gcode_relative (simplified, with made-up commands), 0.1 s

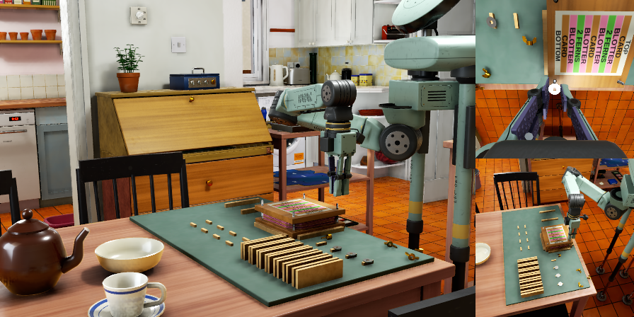R 480 185 872, 1 0 -100, 39 -92 0, 19. Base. Camera 946 1600 1199, -14 -98 -16, -99 15 -2

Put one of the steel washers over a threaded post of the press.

G91 G1 X0.0 Y0.1 Z-2.5 A0.0 B0.0 C0.0 S13.8
